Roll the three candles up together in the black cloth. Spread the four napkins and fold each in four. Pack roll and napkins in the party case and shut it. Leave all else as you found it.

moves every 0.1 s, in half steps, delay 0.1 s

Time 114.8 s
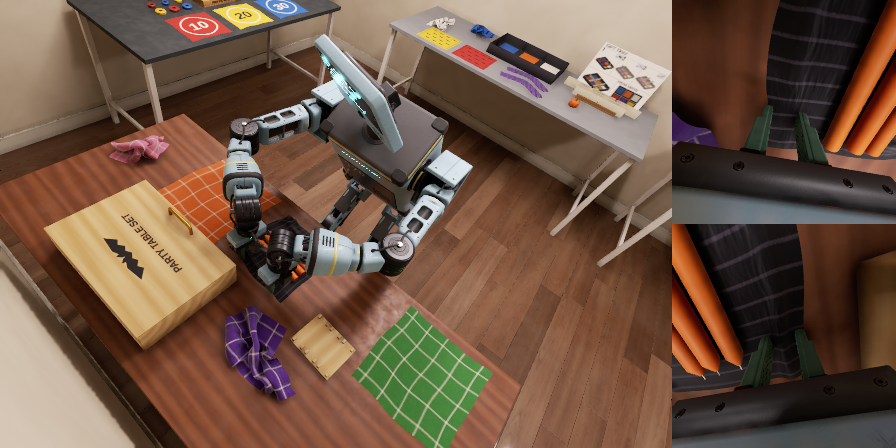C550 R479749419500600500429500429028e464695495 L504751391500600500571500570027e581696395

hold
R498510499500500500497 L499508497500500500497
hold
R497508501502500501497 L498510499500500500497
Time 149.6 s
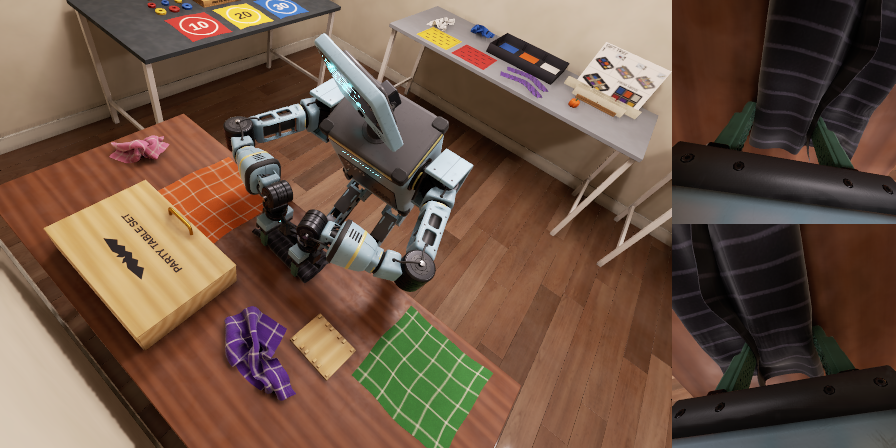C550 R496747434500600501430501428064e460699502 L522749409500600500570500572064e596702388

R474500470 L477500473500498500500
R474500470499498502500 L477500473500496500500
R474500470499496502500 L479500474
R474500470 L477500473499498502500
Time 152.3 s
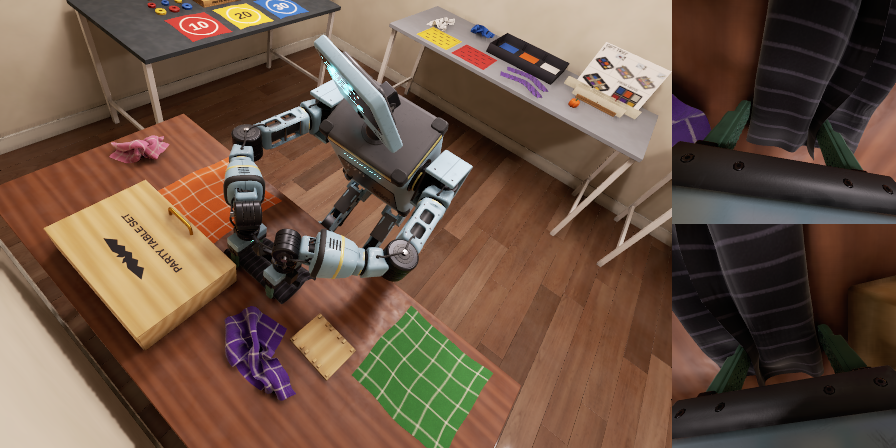C550 R480747415500600501435501424078e468697491 L507749391500600500565500576077e584699393

R500478500 L499478502498500499500
R500472500498500499500 L501472503
R500470500 L502470501
R500472500 L501472498
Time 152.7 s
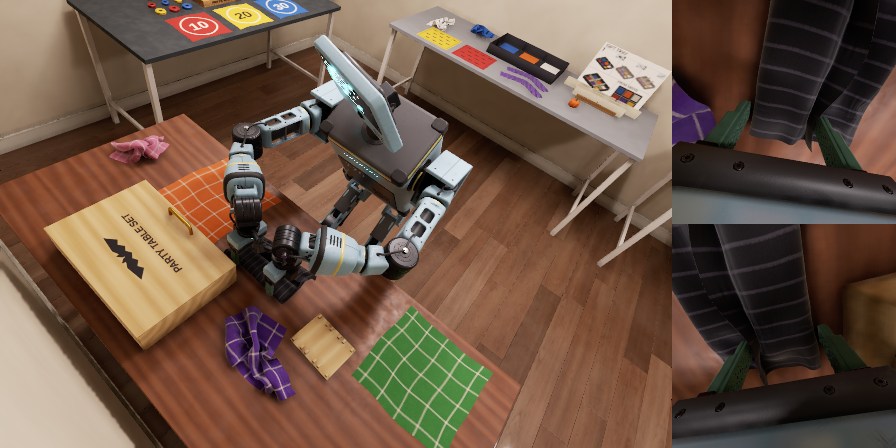C550 R480742415500600500435500424078e467694491 L507744391500600500565500576077e584697393

R501478498 L500476500
R500484500 L500484500
L500494500
R500498500
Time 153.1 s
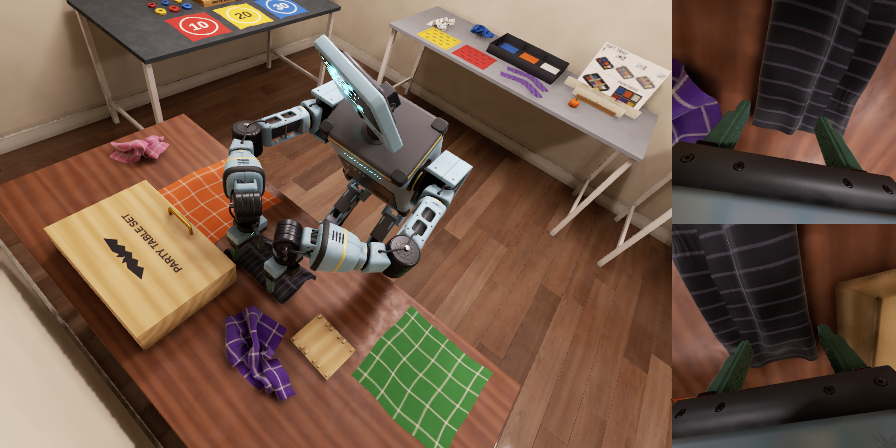C550 R480738415500600500435500424078e467693491 L507739391500600500565500576077e584695393

hold
hold
R498500499499500502460 L498500499500500500460
R497500498499500502460 L497500498500500500460
R496500495500500500460 L496500495500500500460
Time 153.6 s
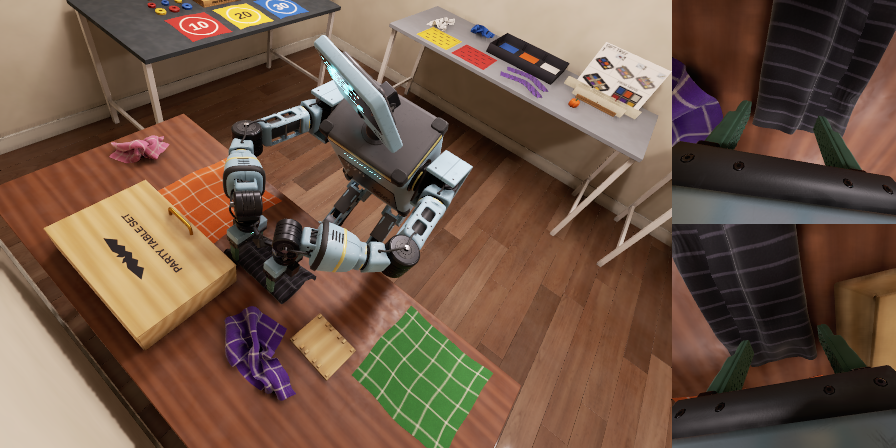C550 R479738415500600500435499424071e467693491 L507739391500600500565500576068e584695393

R496502492500500500460 L496502492500500500460
R494502491500500500460 L494502491500500500460
R490504490500500500465 L491504492500500500468
R490504490 L491504492
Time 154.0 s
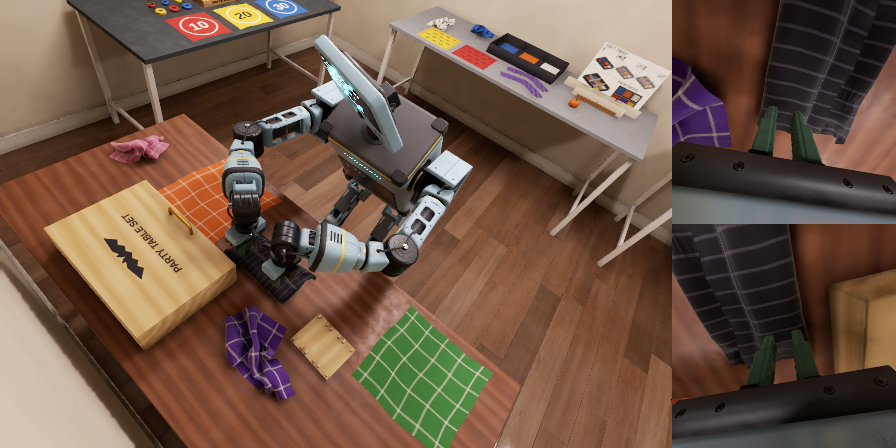C550 R478738413500600500435500424006e469693489 L506740389500600500565500576003e582695394

R492504490 L492506490
R496506492 L494506491
R496508495 L496508495
R497510498 L497510498
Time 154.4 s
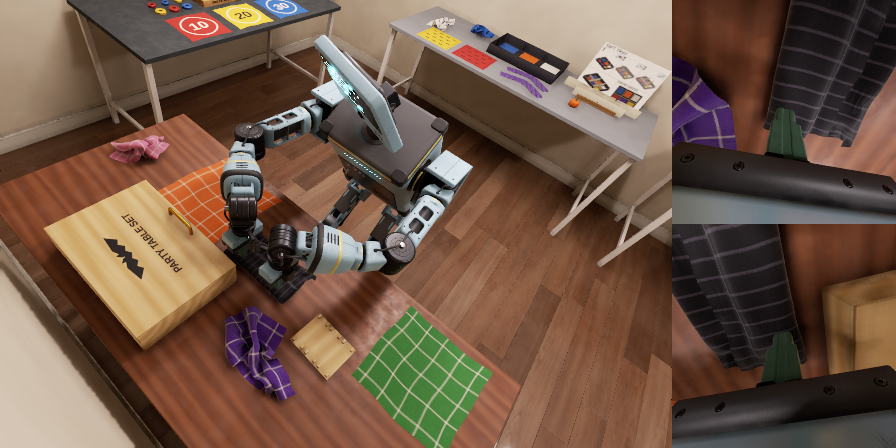C550 R477740411500600500435500424000e470693488 L504741388500600500565500576000e580695395

R498510499 L498510499
R500508500 L500506500
R500504500 L500504500
hold
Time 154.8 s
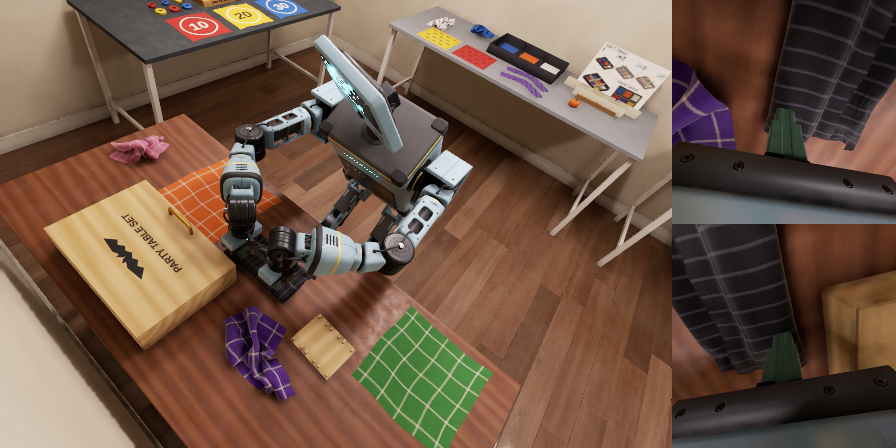C550 R477741411500600500435500424000e470694488 L504743387500600500565500576000e580696396

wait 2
R500502500 L500500500
L500502500
R500504500 L500506500
R500506500 L502508501
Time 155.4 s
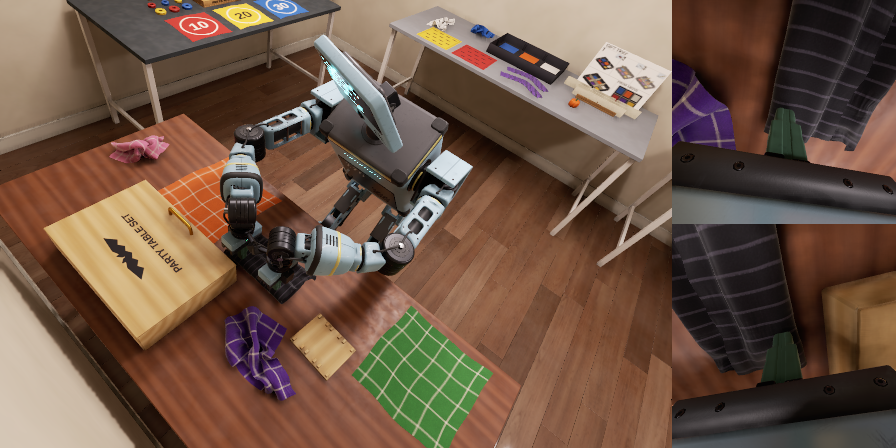C550 R476742411500600500435500424000e470694488 L504743388500600500565500576000e580696396

R499508502 L502506501
R499506502 L500506500
R500506500
R500504500 L500504500
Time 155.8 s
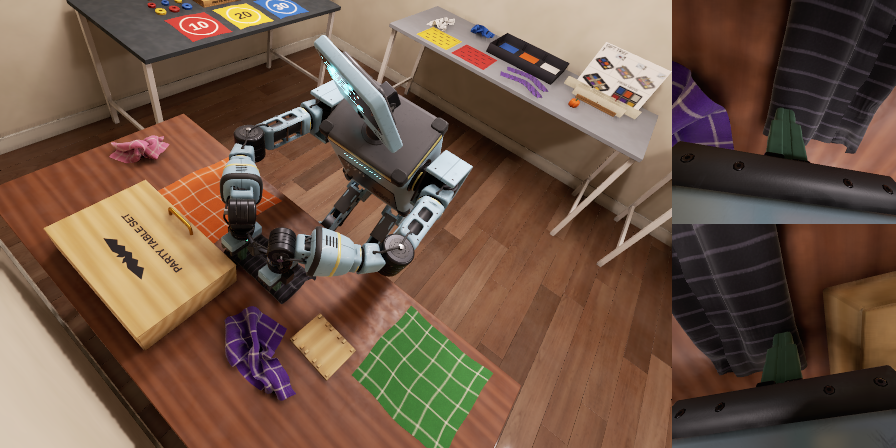C550 R476743411500600500435500424000e470695488 L504744388500600500565500576000e581697395

hold
hold
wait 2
R500502500 L501502498
R500504500 L501504498
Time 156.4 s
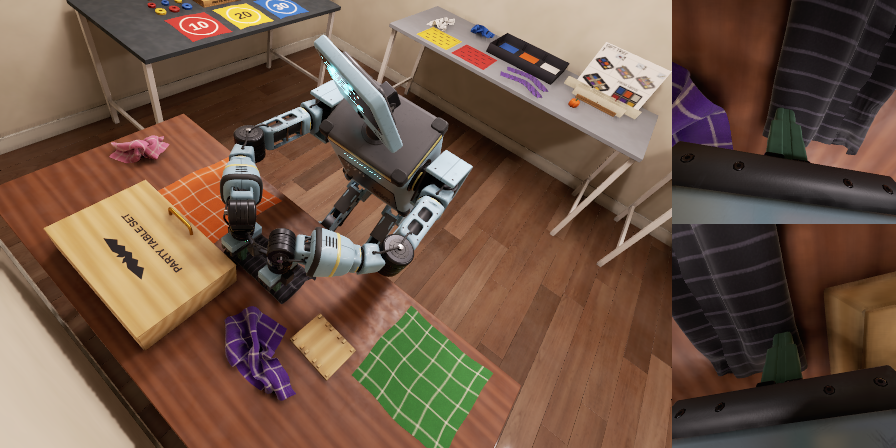C550 R476744411500600500435500424000e470695488 L504745388500600500565500576000e581697395

R500504500 L500504500
R502504504 L502504504
R508504510 L508504510
R513504513 L513506513502500501500
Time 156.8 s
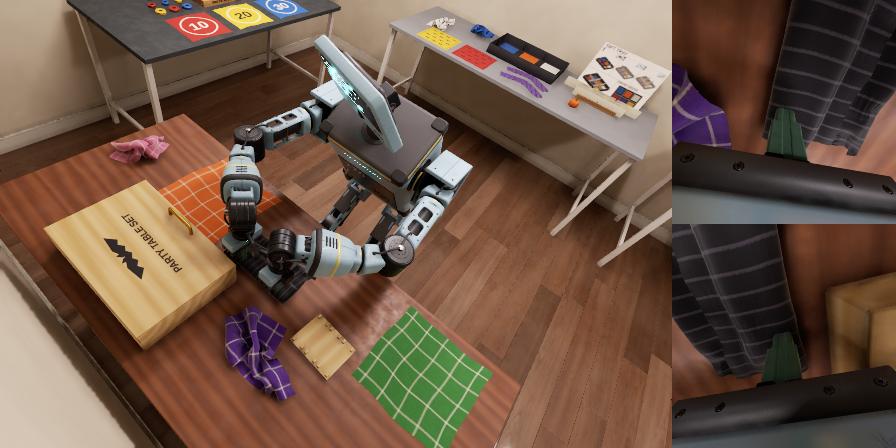C550 R477744412500600499435499424000e470696489 L505746388500600500565500576000e581698395

R514504515 L514506515
R514504515 L514504515
R513504516 L513504513
R513504516 L512504515
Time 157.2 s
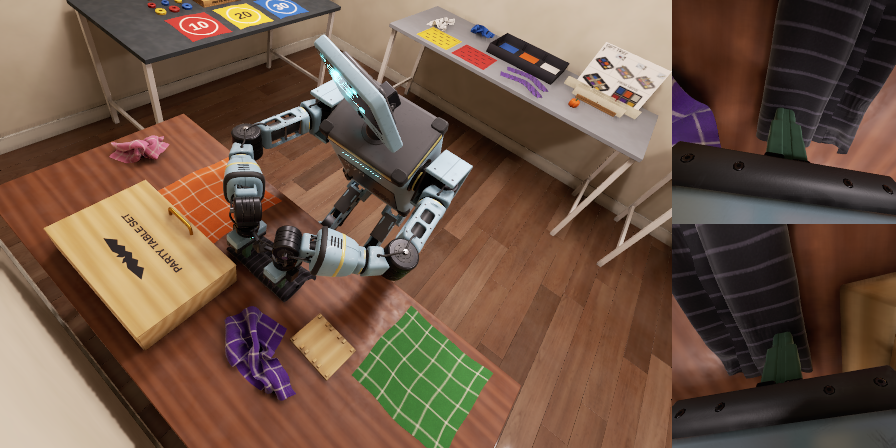C550 R480744415500600499435499424000e467696492 L508746392499600500565500576000e585699393

R513504513 L512504515
R513504513 L513504513
R514504515 L513504513
R514504515 L513504516
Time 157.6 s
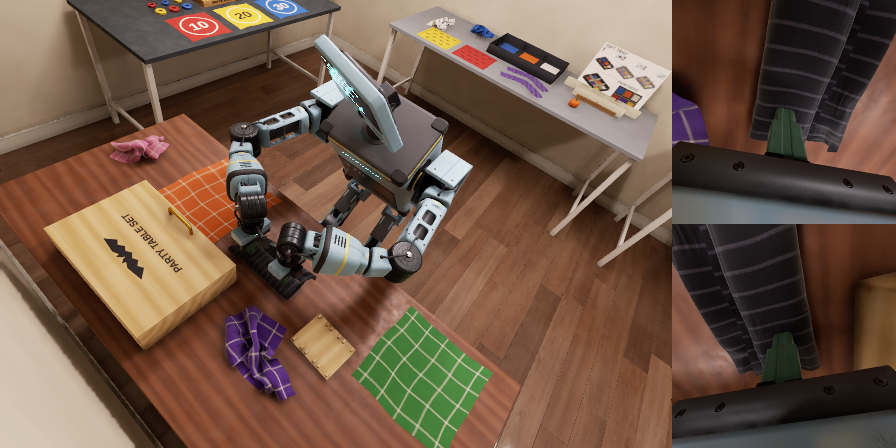C550 R482744418500600499435499424000e465697493 L510746394500600500565500576000e587699392

R513504513501500498500 L513504516
R512504515 L513504513
R513504516 L513504513
R514504515 L513504516
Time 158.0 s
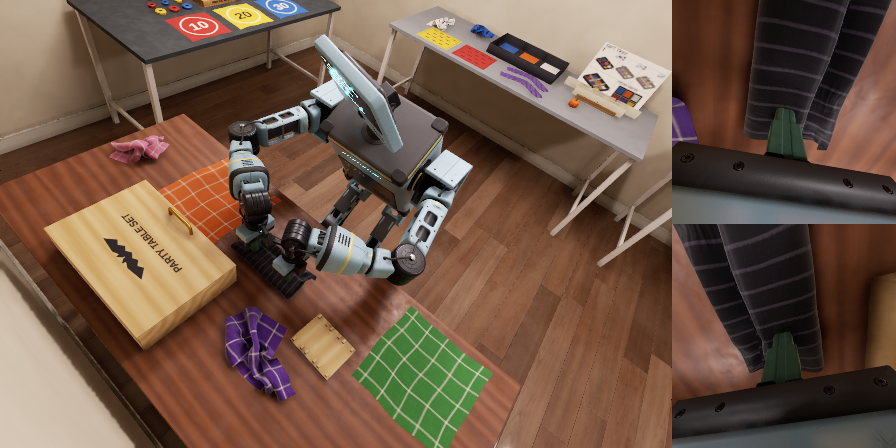C550 R485744421500600499435499424000e464698495 L513745397499600500565500576000e589700391

R514504515 L513506516
R513506516 L514506515
R513506516 L513504513
R513504516 L513504513
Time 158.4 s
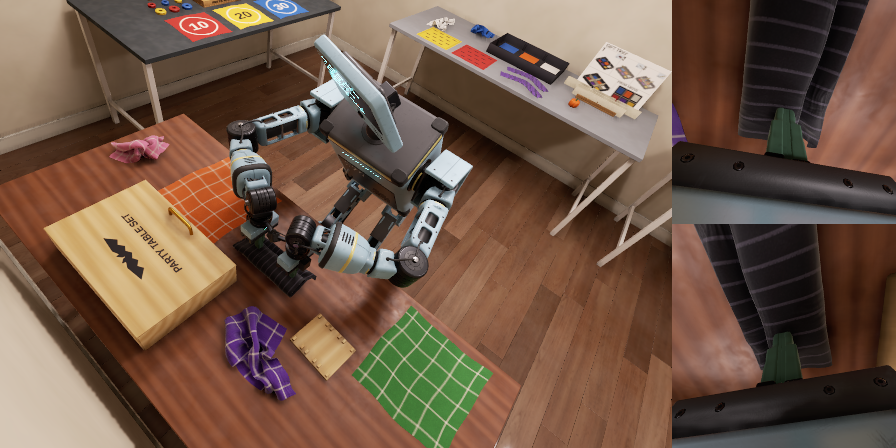C550 R488744424500600499435499424000e463698497 L516745401499600500565500576000e591701390

R514504515 L514504515
R511504512 L511504512
hold
hold
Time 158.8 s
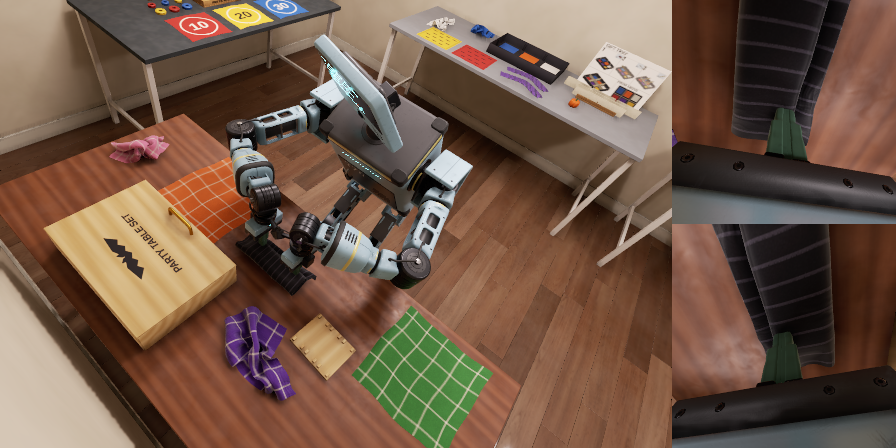C550 R490743427500600499435499424000e461699499 L518745404499600500565500576000e593702389

hold
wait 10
R500500500 L500498500
R498494499 L498492499
R495488494 L495488494
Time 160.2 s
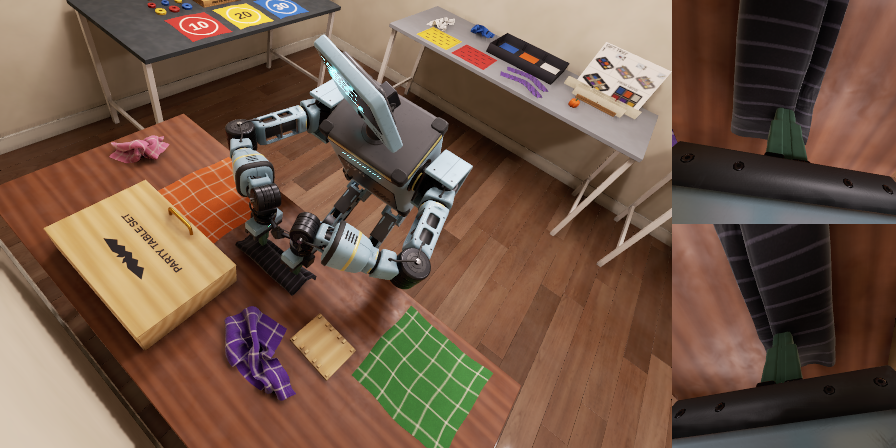C550 R490743427500600500435500424000e461699499 L518745404500600500565500576000e593702389

R492486487 L491488489
R486492481 L485492483
R481498478 L481496478
R481500478 L480500477
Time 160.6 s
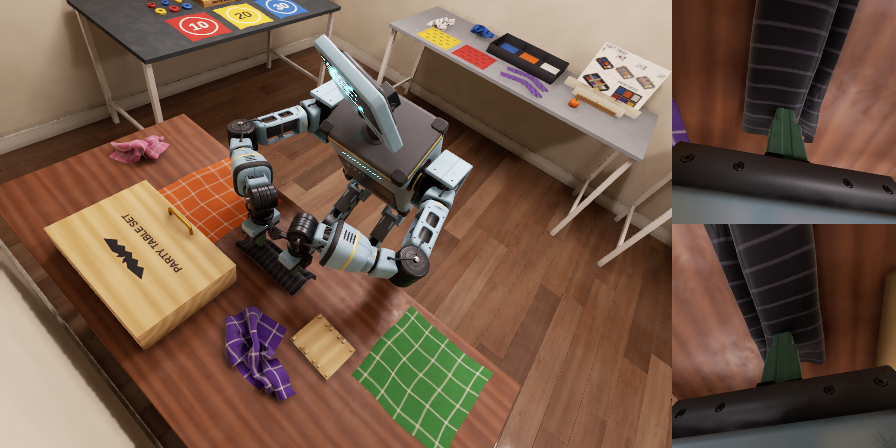C550 R487741424500600500435500424000e463697497 L515743400500600500565500576000e591700390

R481500478 L481500478498500499500
R485504480502500501500 L484504482
R488508485 L487508487
R493510493 L494512491
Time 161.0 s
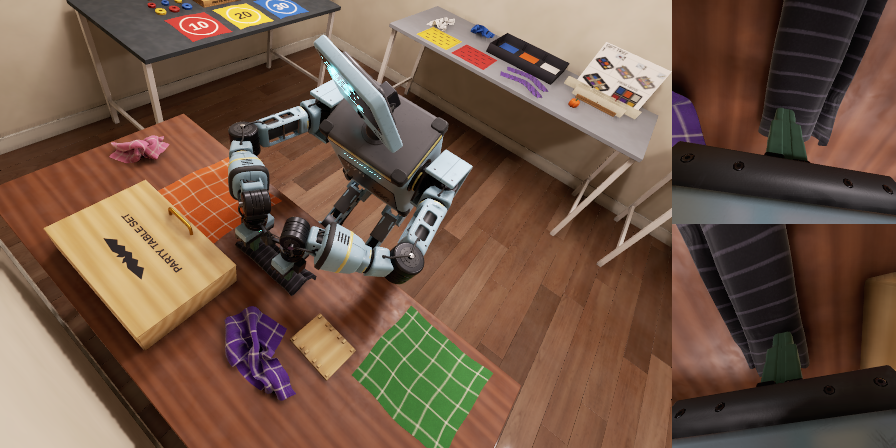C550 R484742420500600501435501424000e465697494 L512743396500600500565500576000e588699391

R497512498 L498512496
L498508499
hold
hold
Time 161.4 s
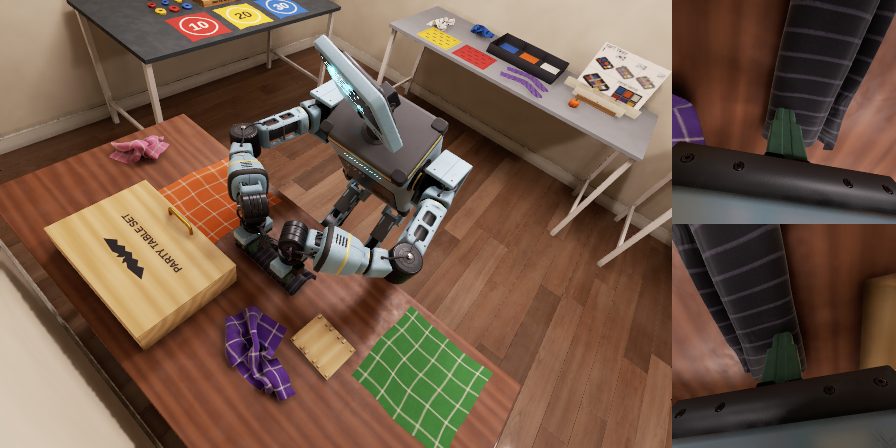C550 R483744419500600501435501424000e465698494 L511745395500600500565500576000e587700392

hold
R500502500 L500502500
R500504500
R500504500 L500504500
R500504500
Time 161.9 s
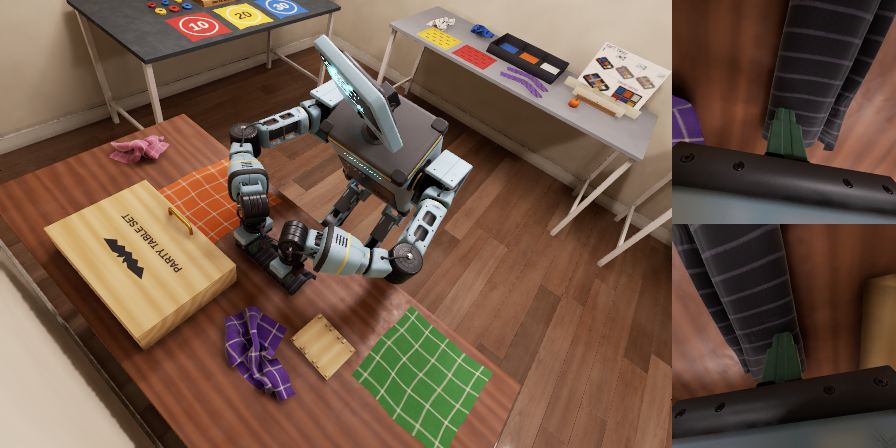C550 R483744419500600501435500424000e465698494 L511745395500600500565500576000e587701392

R503504502 L504504505
R509504508 L508506510
R512504515 L513504513
R513506516 L514504515
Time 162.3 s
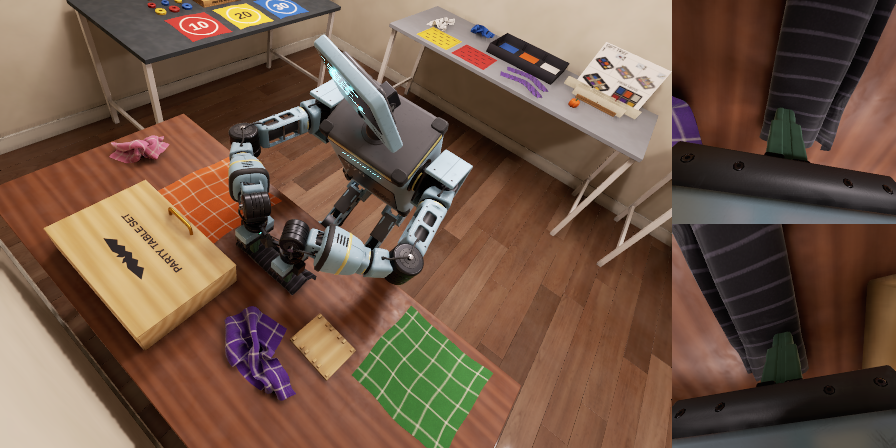C550 R485744420500600500435500424000e465698494 L512745397500600499565501576000e588701391

R513506516 L514506515
R512504515 L513504513
R512506515 L513504513
R512504515 L513504513
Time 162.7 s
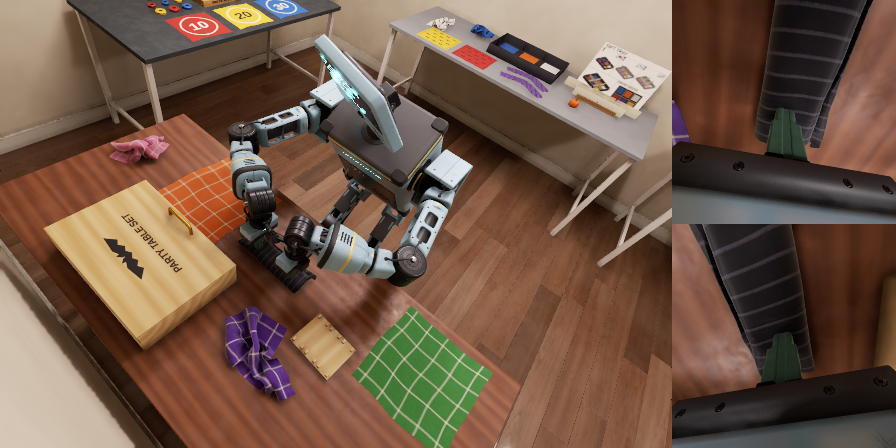C550 R488744424500600500435500424000e463699497 L515745400500600499565500576000e591702390

R513504516 L514504515
R513504516 L514504515
R513504516 L513504516
R513504516 L512504515
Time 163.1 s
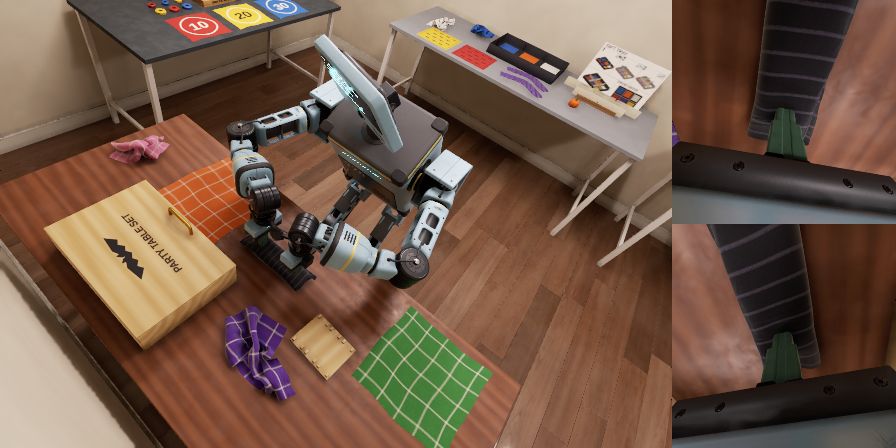C550 R490743427500600500435500424000e462699498 L518745403500600499565500576000e592702389

R513504516501500498500 L513504513
R512504515 L514504515
R512504515 L514502515
R513504516 L513502513
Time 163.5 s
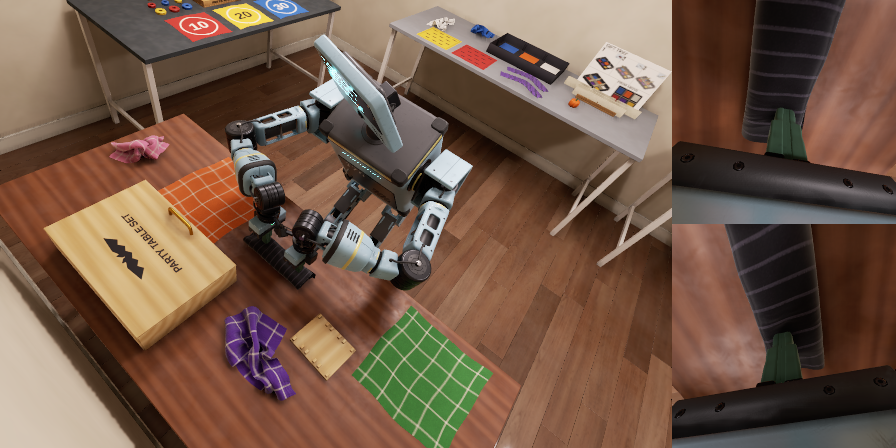C550 R493743430500600500435500424000e461700500 L521745407500600499565500576000e595703389

R513504516 L513504513
R513504516 L514504515
R513504516 L514502515
R512502515 L513504513
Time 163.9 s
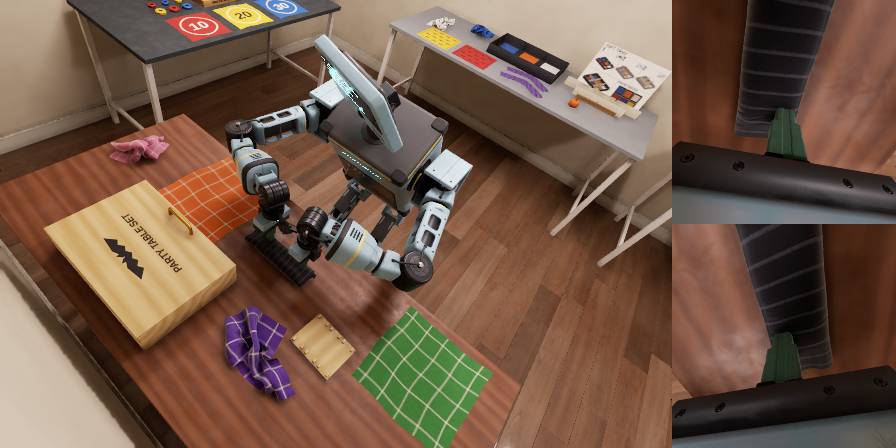C550 R496744434500600500435500424000e460701501 L524745410500600499565500576000e596704388

R509502511 L509504511
hold
hold
R500502500
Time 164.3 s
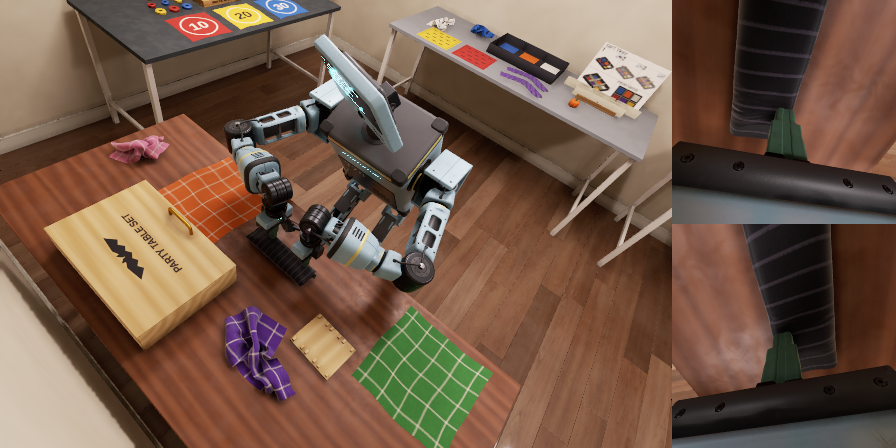C550 R497744435500600500435500424000e460701502 L525745412500600499565500576000e597704388

hold
R500500500 L500502500
R500498500 L500498500
R500494500 L500494500
R500490500 L500490500e498484499
R500488500 L500488500e502476497
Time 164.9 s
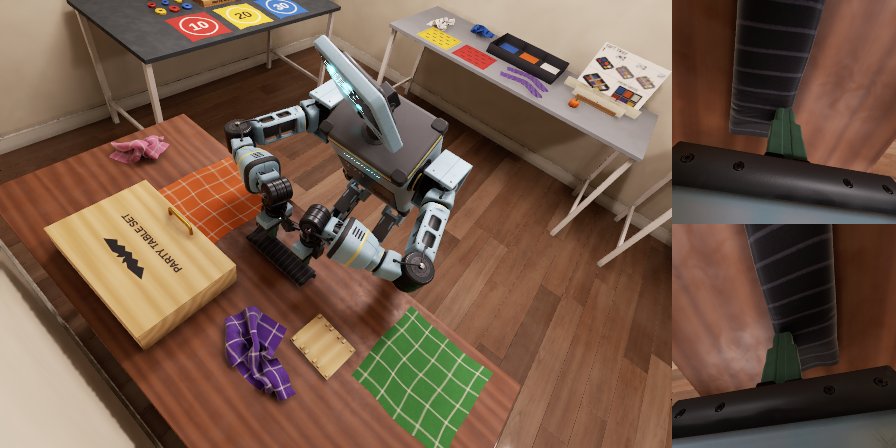C550 R497743435500600501435501424000e460701502 L525744412500600500565500576000e597704388

R500490500 L500490500e502476497
R500494500 L500494500e501486498
Le501492498
hold
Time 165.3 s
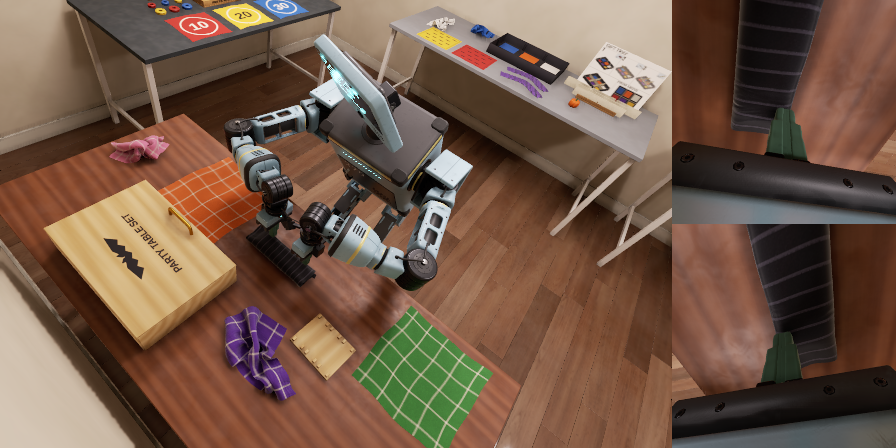C550 R497741435500600501435500424000e460700502 L525742412500600500565500576000e597699387

R500500500
hold
R498500499500500500540 L500500500500500500540
R499500497500500500540 L498500499500500500540
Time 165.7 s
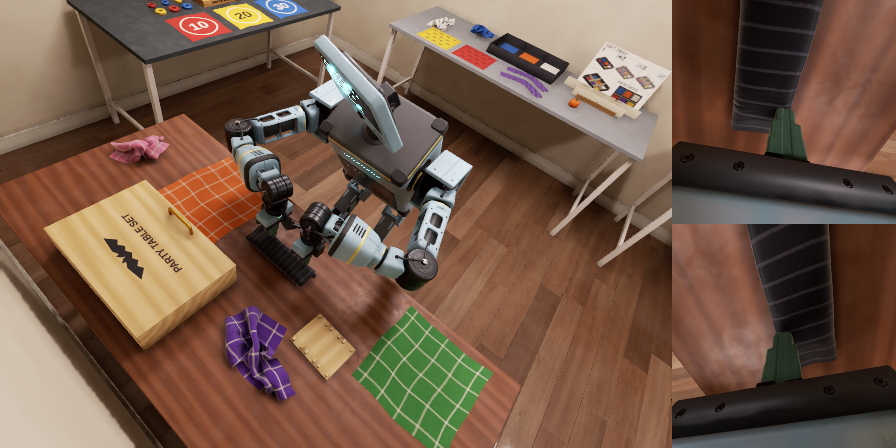C550 R497741435500600501435500424004e460700502 L525742412500600500565500576002e597699387

R498500496500500500540 L496500495500502500540
R495500494500500500540 L495498494500502500540
R493498493500500500540 L493498493500500500540
R491498492500500500540 L491498492502500501540
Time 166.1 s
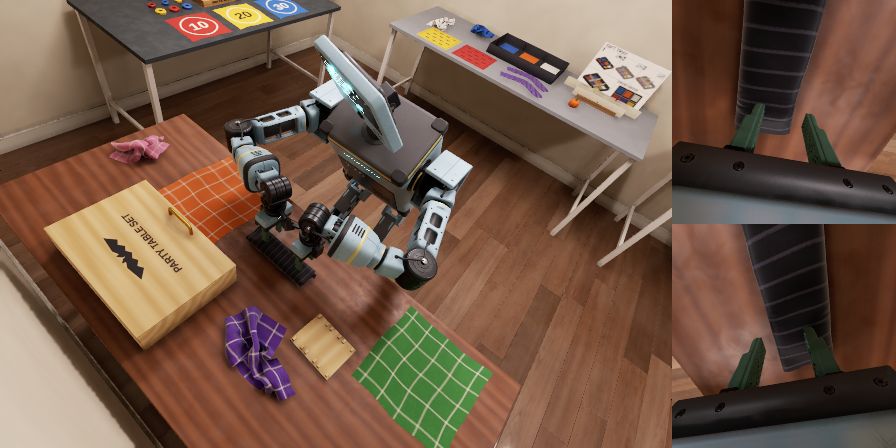C550 R496741434500600501435501424062e460700501 L524742410500600500565500576060e596699387

R491498489500502500530 L491498489502502501532
R491498489 L491498489
R492498490 L491498489
R493500493497500501500 L491498492
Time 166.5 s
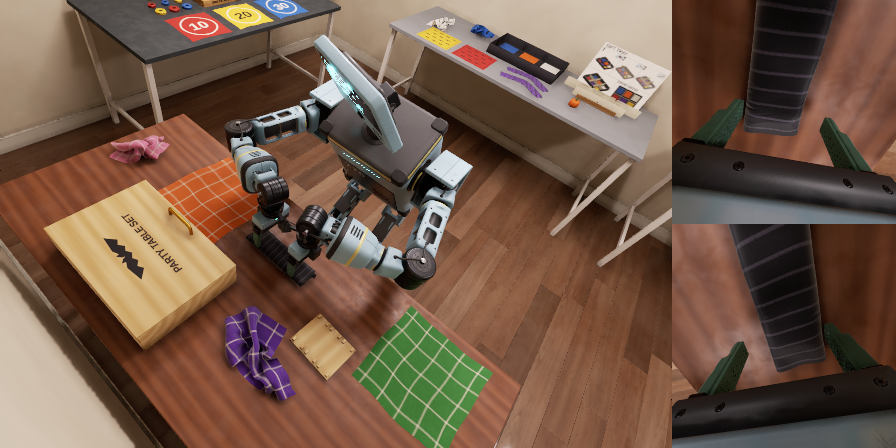C550 R494740432500600501435501424092e461699500 L522742408500600501566500575092e595699388

R495500494 L493500493
R495500497 L496500495
L498500496500502500500
hold
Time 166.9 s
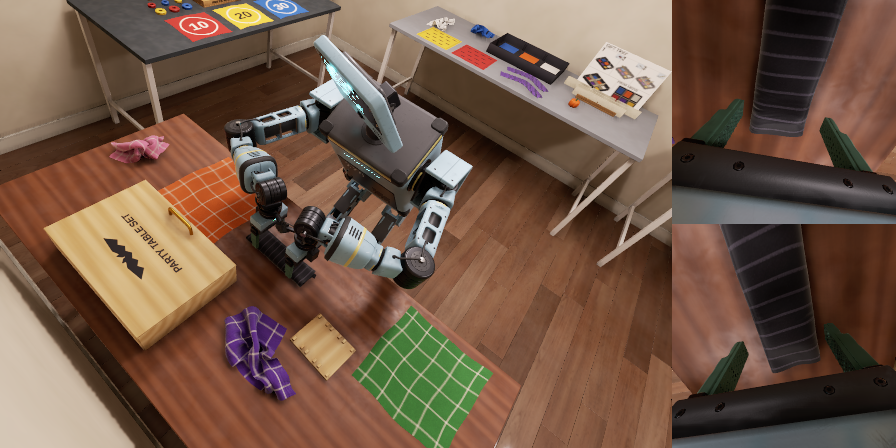C550 R493740431500600500435500424092e461699500 L521742407500600501566500575092e595699388

hold
R500500500
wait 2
R500504500 L500504500
R500508500500502500500 L500508500
R500514500 L500512500
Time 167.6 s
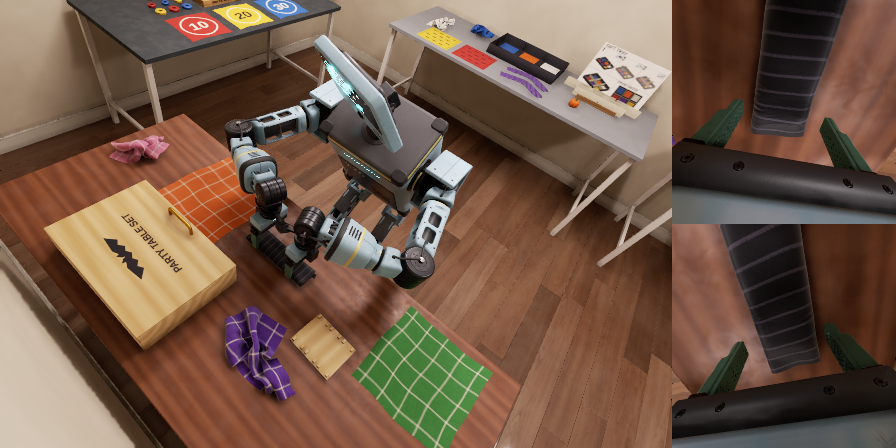C550 R493741431500600500434500425092e461700500 L521743407500600501566500575092e595699388

R500516500 L500516500498498499500
R500520500 L500520500
R500520500 L502520501
R500518500 L500518500
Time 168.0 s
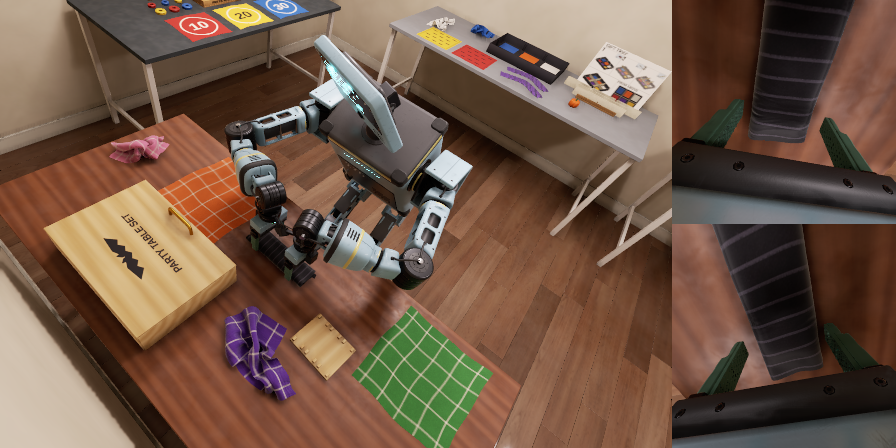C550 R493745431500600500434500425092e461702500 L521746407500600500566500575092e595701388

R500514500 L500514500
R500510500 L500510500
R500506500503500499500
hold
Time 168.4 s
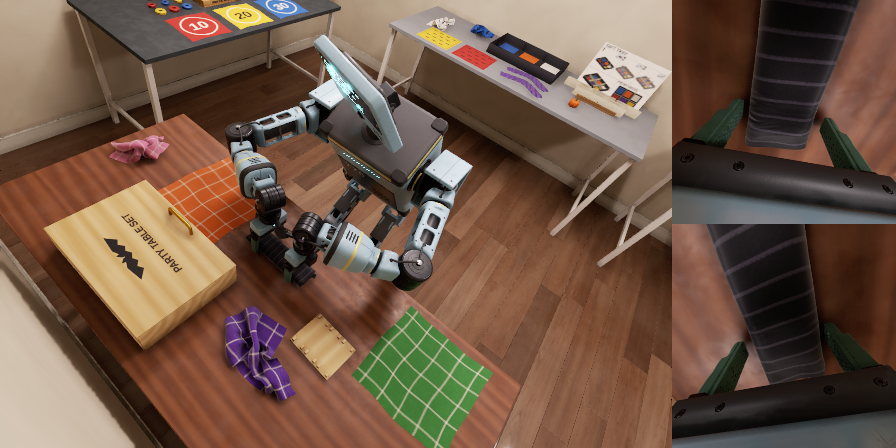C550 R493747431500600500434500425092e461703500 L521749407500600500566500575092e595702388

R502500501500500500500
L500500500
R500500500
R498500499500500500497 L500500500500500500497
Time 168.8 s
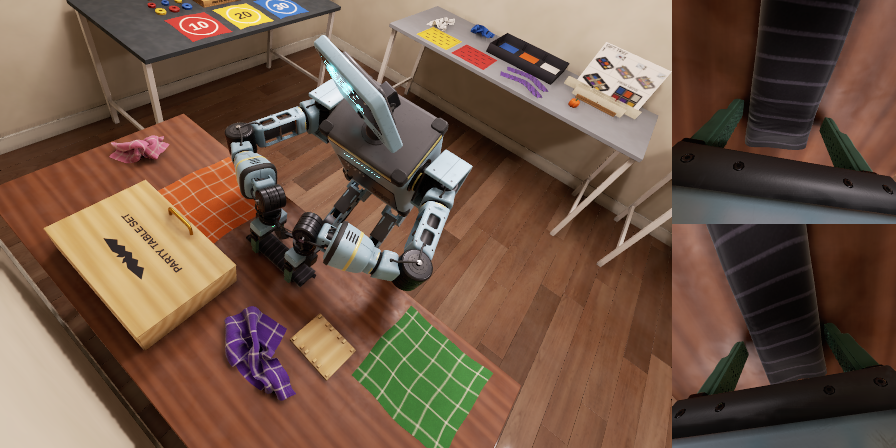C550 R493747431500600500434500425092e461703500 L521749407500600500566500575092e595702388

R498500499500500500496 L500502500500500500496
L498502499
R499502497500500500497 L498502499500500500497
L498502499
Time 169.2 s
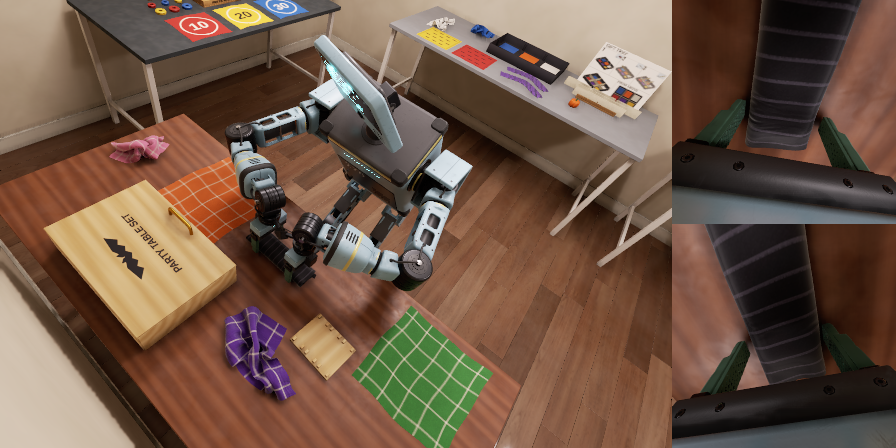C550 R493747431500600500434500425085e461703500 L521749407500600500566500575085e595702388

R498504499500500500497 L498504499500500500497
L498504499
R498502499499500502497 L498502499502500501497
hold
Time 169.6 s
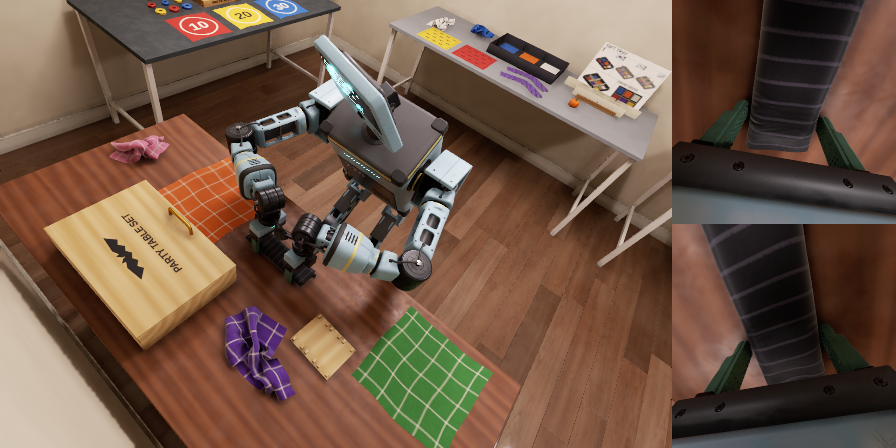C550 R493748430500600500434500425079e461704500 L520750406500600500566500575079e595703388

R500500500500500500497 L501500498500500500497
hold
R500500500500500500497 L500500500500500500497
hold
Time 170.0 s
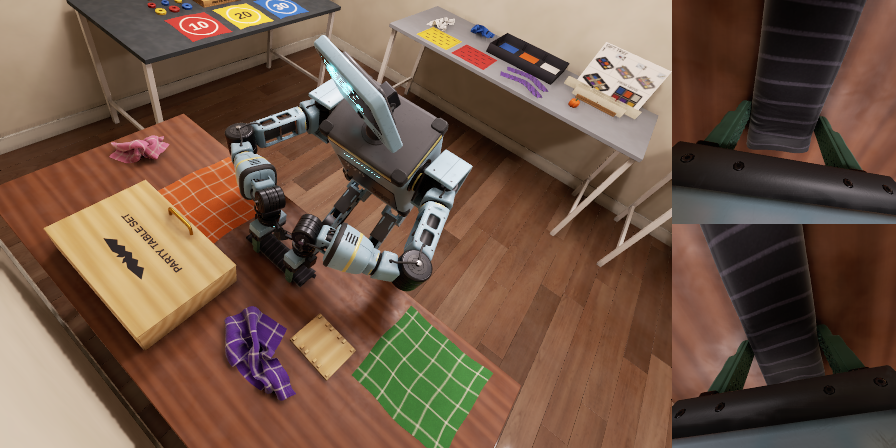C550 R493748430500600500434500425073e461704500 L520750406500600500566500575073e595703388

R500500500500500500497 L500500500500500500497
hold
R500500500500500500497 L500500500500500500497
hold
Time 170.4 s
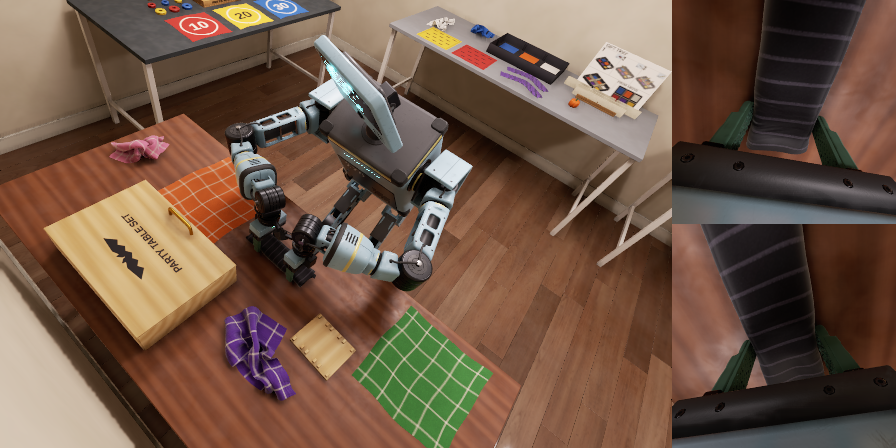C550 R493748430500600500434500425067e461704500 L520750406500600500566500575068e595703388

R500500500500500500497 L500500500500500500497
hold
R500500500500500500497
hold
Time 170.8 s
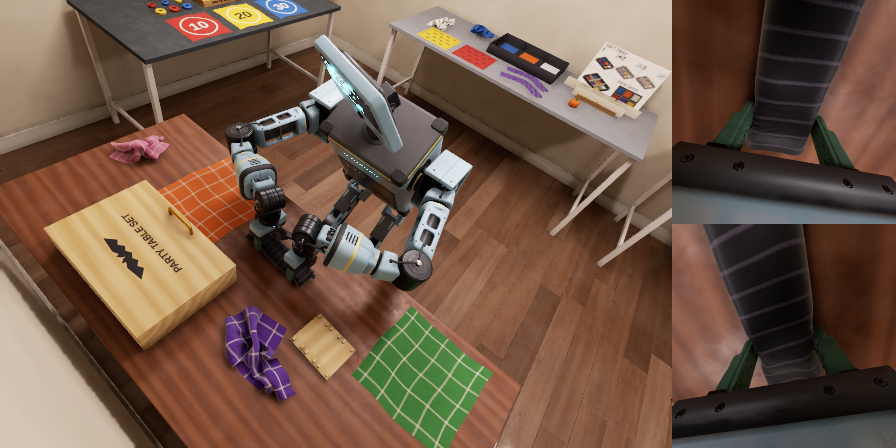C550 R493748430500600500434500425064e461704500 L520749406500600500566500575066e595703388

hold
R500498500 L500498500500500500497
R500494500 L500494500
R500488500 L500488500
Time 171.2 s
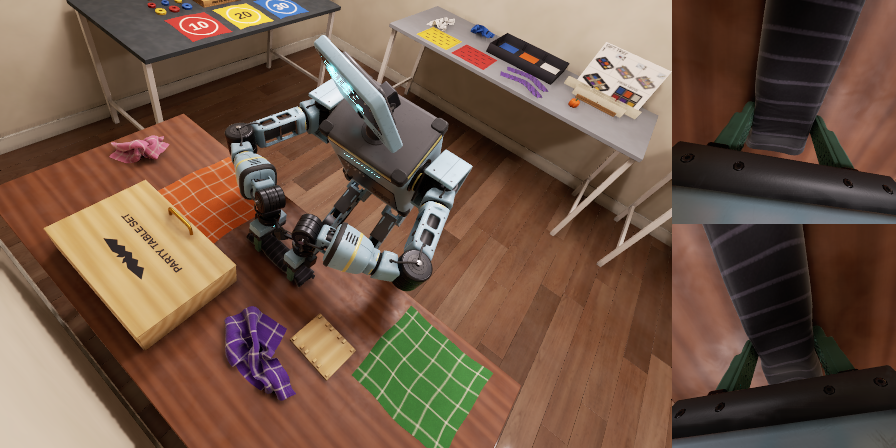C550 R493747430500600500434500425064e461703500 L520749406500600500566500575064e595702388

R500482500 L500484500500500500497
R500478500 L500478500
R500476500500500500497e498480499 L502476501500500500497
R502474501 L501474503
